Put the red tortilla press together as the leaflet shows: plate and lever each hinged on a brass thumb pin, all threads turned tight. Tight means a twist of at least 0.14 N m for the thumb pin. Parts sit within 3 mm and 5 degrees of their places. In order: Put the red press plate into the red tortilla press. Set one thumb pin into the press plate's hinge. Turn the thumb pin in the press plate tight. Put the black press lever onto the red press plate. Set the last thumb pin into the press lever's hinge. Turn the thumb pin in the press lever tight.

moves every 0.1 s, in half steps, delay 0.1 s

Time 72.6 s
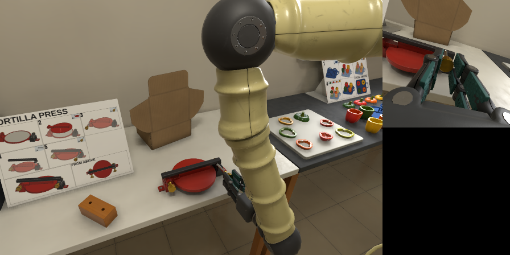C533 R533638377462505592593500538022e517522336

R510550508
R501530508500500502500
R500512502
hold
hold
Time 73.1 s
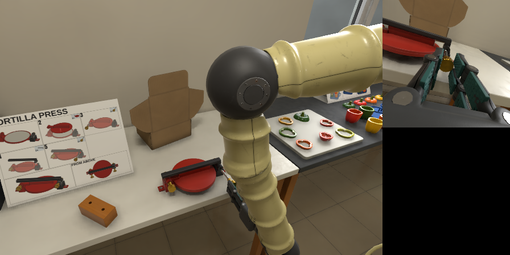C533 R536649380463499593593500537022e518535331

hold
hold
R500498502
R501496504
R501496506
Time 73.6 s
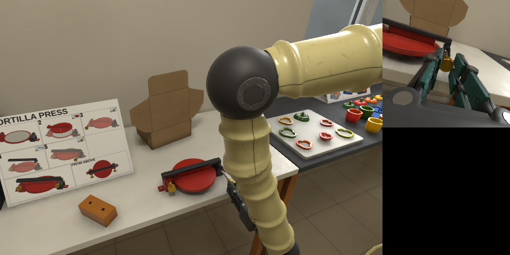C533 R536648380463499593593500537022e518535331

R500498508
R498500509
R498500509
R498500509
R497500507
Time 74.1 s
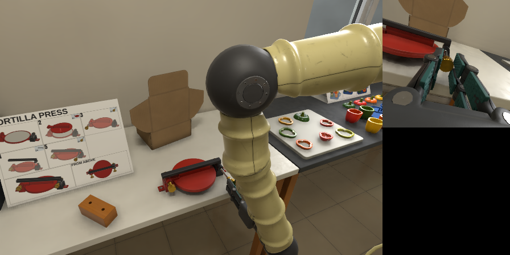C533 R536648382463499593593500537022e518535332

R497500507e498500513
R498500509
R496500511
R496500511
R496500509
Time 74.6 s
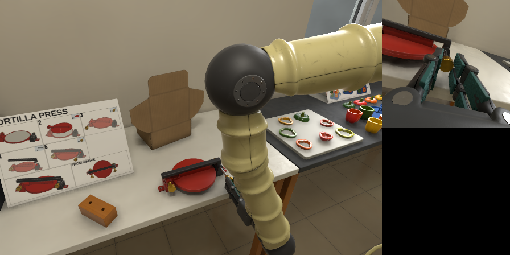C533 R535648384463499593593500537022e518535334

R496500509
R496498511
R496498511
R496500511
R496500511
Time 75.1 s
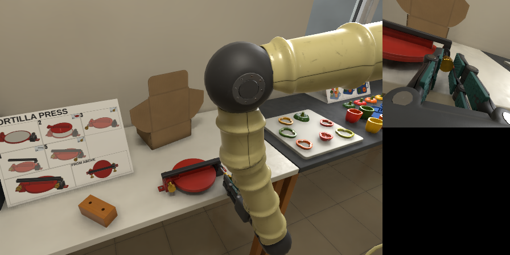C533 R534648387463499593593500537022e518535335

R498498509
R496498509
R496500511
R496500511
R496498509
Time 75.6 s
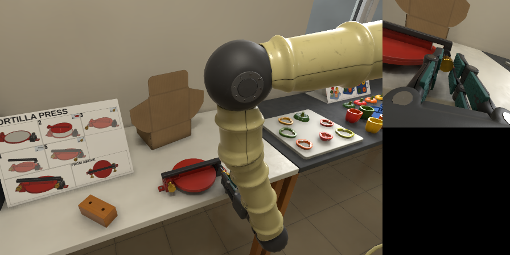C533 R532648390463499593593500537022e518534336

R496498509e498494513
R496500511
R498500509508500478500
R500500502523500441500e501498473
R502498498533500414500e502498469
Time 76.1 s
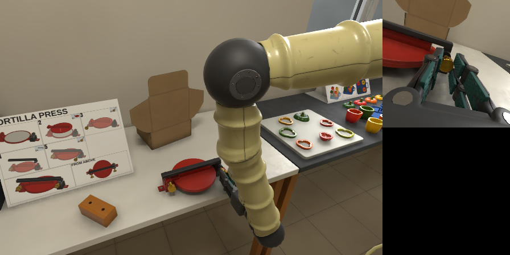C533 R531648393463499593592486537022e518534335

R502500500537500405500
R500500500537500405500e503500465
R500500500537502407500
R500500500537502407500e504502469
R502498500537500405500e505502471
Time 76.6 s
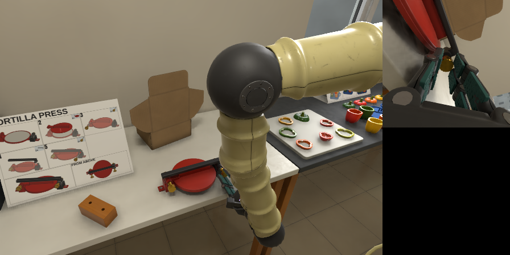C533 R531648393463500593551416520022e519534327

R502500500537500405500e505502471
R502500502537500405500e505504473
R500500502537502405500
R502500500537502405500e505502475
R502500500537500405500e505502481
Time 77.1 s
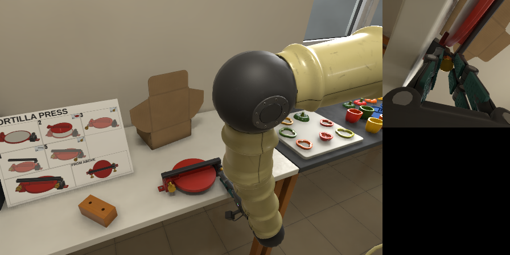C533 R531648393463499593457411482022e520535318

R502500502537500405500
R502500502537500403500e506502477
R503500504535500408500e496496513
R501500504536502410500e492494532
R500500508530502431500e494498523
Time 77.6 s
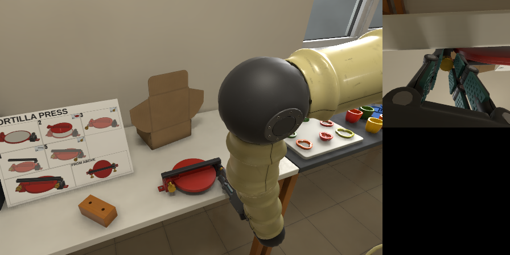C533 R531648393462500592410476463022e521535315

R498500513514500467500e495502527
R496500513e493496530
R500500500500500500500e501498494
Re503500483
R500500500500502500500
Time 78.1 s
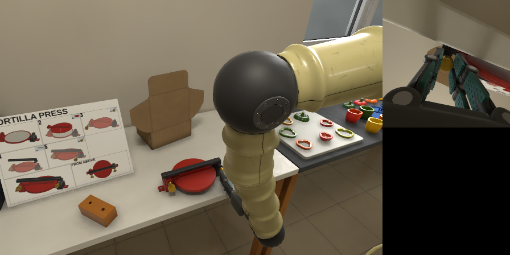C533 R531648393462499592408509462021e520535319

hold
hold
R502500502
R502500502497502507500
R503500504485502538500
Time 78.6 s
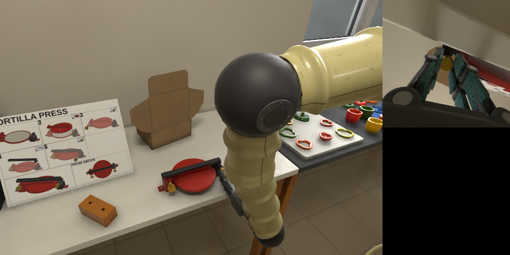C533 R531648393462499593408508462021e520535318

R503500504469502573500e495498527
R503500506463500593500
R501500506461500597500e493496538
R501500506459502597500
R501500506460502599500e495496536
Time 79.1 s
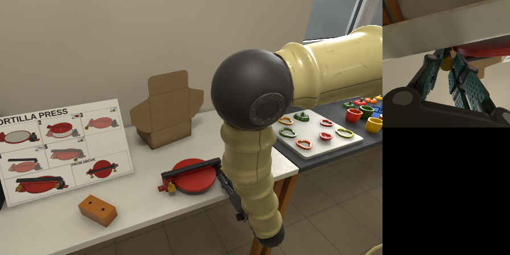C533 R531648393462499593429435471021e519534325

R501500506460500599500e494498544
R501500504460500599500
R501500506460502599500e495496540
R501500506459502597500e495494550
R501500506460500599500e496496554
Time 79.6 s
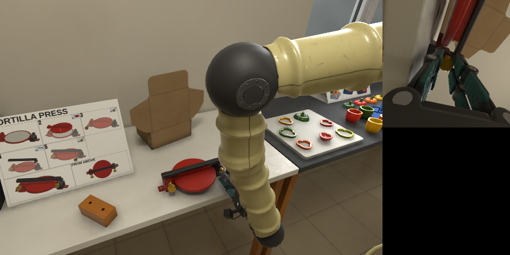C533 R531648393463499593512401504021e518534335

R501500506460500599500
R501500506460500599500e499500547
R501500506460500599500e499498557
R501500506460500599500e501500557
R501500506459500597500e503502557
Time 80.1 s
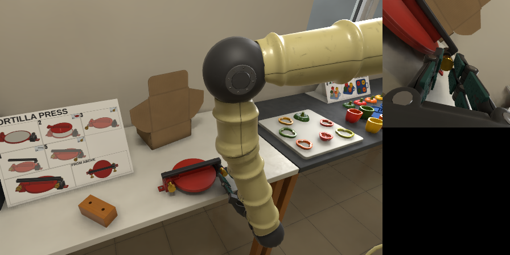C533 R531648393463499593584457533021e517534347

R501500506460500599500e504502562
R501500506458500600500e506504564
R501500506458500602500e508506564
R501500506459502604500e511510569
R501500506457502604500e514510575
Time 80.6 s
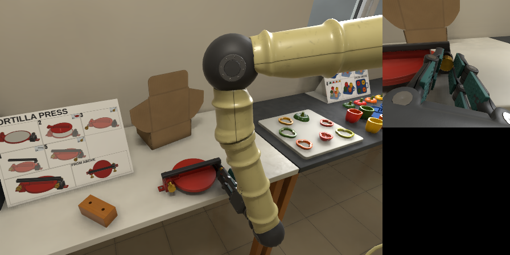C533 R531648393462499593578554532021e519536363

R501500506458502602500e516510574
R501500506460502599500e518512574
R501500506459502597500e515508556
R501500506459502595500e508500529
R501500504461500593500e502496512
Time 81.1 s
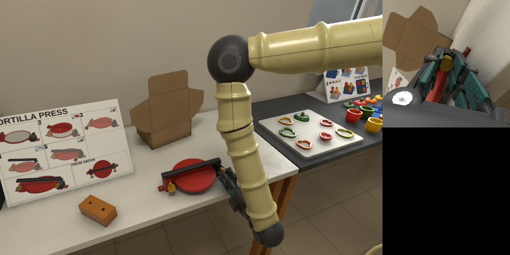C533 R531648393462499593500600501021e522539377

R503500504479500549510e496494489
R502500502511500471509
R504500499533502416500e484488436
R502498491538502401500
R502498491538502399500e488488437
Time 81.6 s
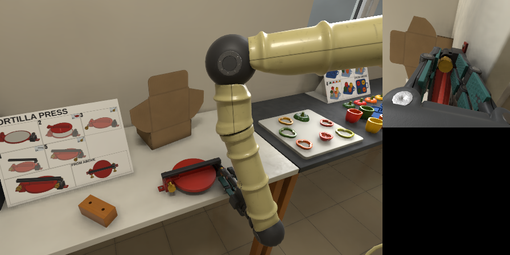C533 R532648393463499593509599505030e519536365

R501500496538500401500e491490441
R500500500538500401500e493492440
R500498498538502401500e493490444
R499498496538502401500e496494448
R500500498538500401500
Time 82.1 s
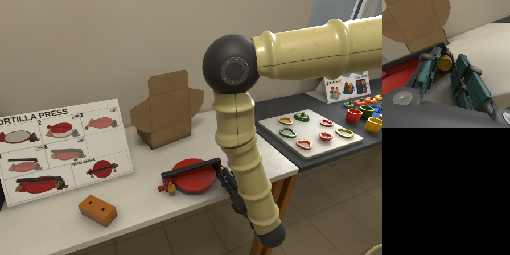C533 R532648393463500593579552532030e518534352

R500500500538500401500e499496451
R500500498539500403500
R500498500539500405500e502502457
R502498498539500405500
R502500498537502405500e503502463
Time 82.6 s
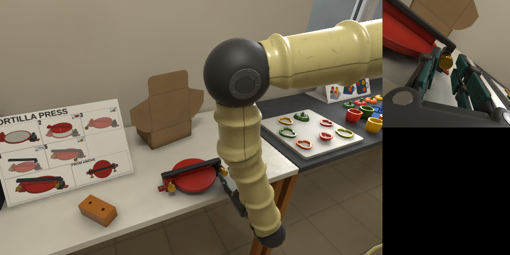C533 R532648393463499593579447532030e518534335

R500500498537502405500e502498469
R500500500537500405500
R500500500537500405500e503500465
R500500498537500405500e503500473
R500498500537500405500
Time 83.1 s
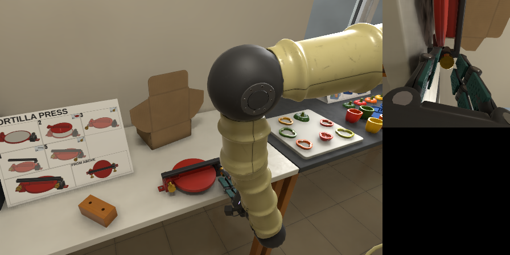C533 R532649392463500593514401505030e519534327

R500500500537500405500e505500471
R500500502539502405500
R497498507539502405500e504502479
R497500505537500405500
R497500507534500410483e505502481
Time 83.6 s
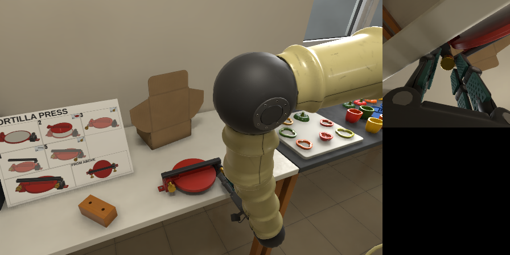C533 R531648393463499593426440470030e520535318

R498498502511500471500
R500498502482500546500e495494517
R504500501465502586500
R504500501461502595500e494496532
R504500501461500595500e493496538
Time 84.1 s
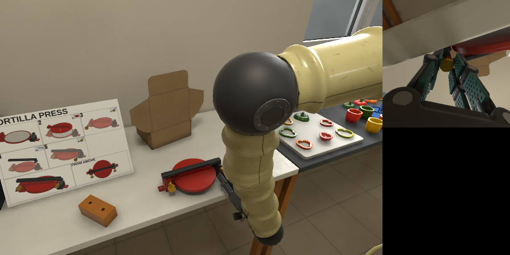C533 R531648394463499593436427474022e520534321

R504500501461500597500
R504500501461502597500e495498536
R504500501461502597500
R504500501461500597500e495500540
R504500501461500597500
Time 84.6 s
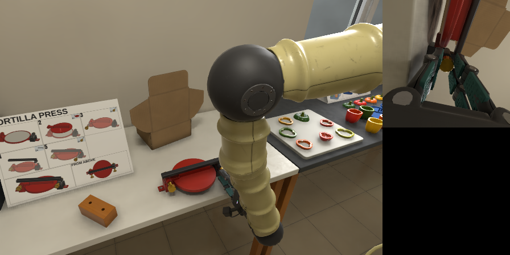C533 R531648394463499593520402507022e518534330

R504500501461500595500e496498544
R504500501459500597500
R504500501459500597500e497496547
R504500501459500597500
R504500501459502597500e499500551
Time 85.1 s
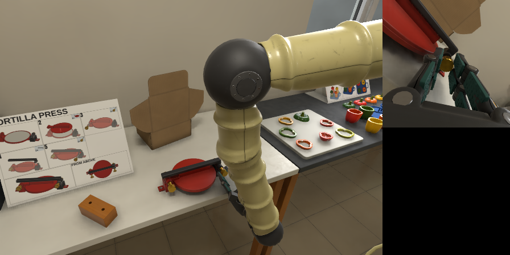C533 R531648394462499593586463535022e517534341

R504500501460502599500e501502557
R504500501460502599500e501500561
R504500501458502602500
R504500501458500602500e506506562
R504500501460500601500
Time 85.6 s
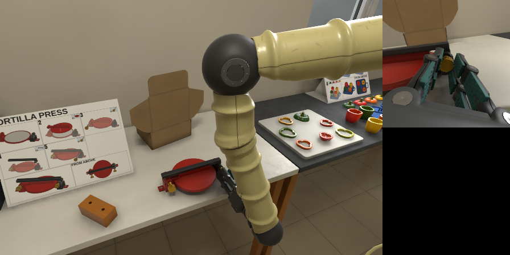C533 R531648394462499593575558531022e518534355

R504500501458502602500e508504566
R504500501458502602500e512508573
R504500501458502600500
R504500501458502600500e518514574
R504500501463502586510
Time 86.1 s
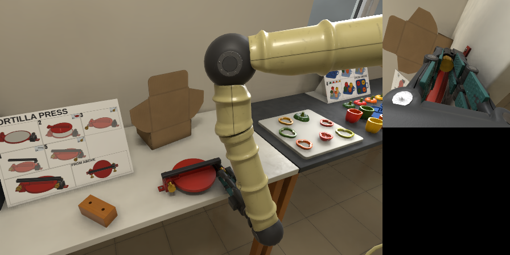C533 R531648394462499593503600502022e520536369

R506500497493502516508
R505500495523500439500e489494455
R502498489537500405500
R502498489540502401500e485488432
R503500493540502401500e488490439
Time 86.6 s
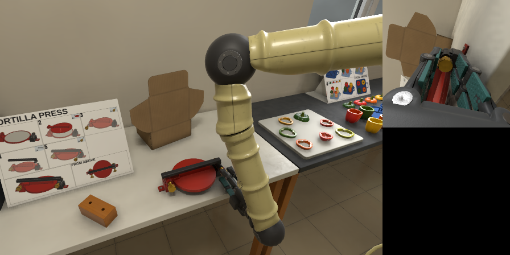C533 R532648393462500593509599504030e520536367

R502500498538500399500
R500498498538500401500e493490440
R499498496540502401500e496496448
R500500498540502401500e497494450
R500500500538500401500
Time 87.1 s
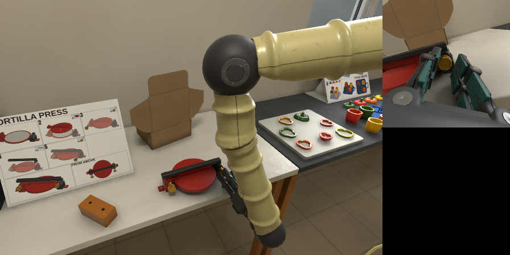C533 R532648392463499593587534535030e518534347

R500500500538500401500e499496451
R500498498539502403500e500498459
R500500500537502407500e501498461
R500500500525500436500
hold
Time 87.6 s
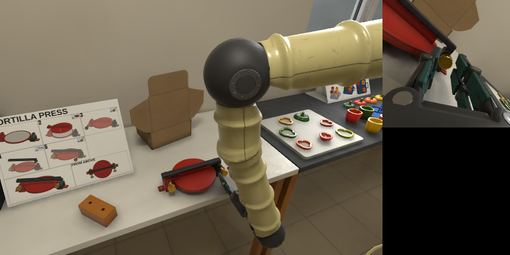C533 R532648393463499593580449531030e518534337

R502498498501500496500
hold
R500500500502500498500
R500500500512500469500e500500492
R500500500527500430500
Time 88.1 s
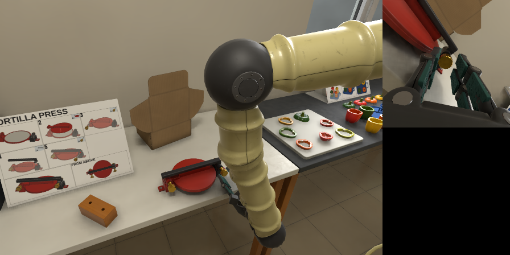C533 R532648393463500593571435528030e518534335

R500500500536500410500e503502465
R502500498537500405500e504504469
R500500498537500405500
R500498500539500405500e504498467
R500498500539502405500
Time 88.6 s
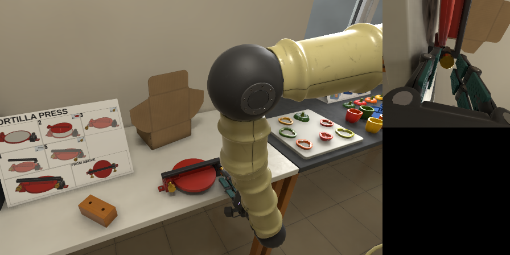C533 R532648393462500593495400498030e519534325

R500500502537502405500e503498475
R499500504537500405500e504500477
R497500505537500405500e504502479
R497500505537500405500
R497498505526500434483e503500485
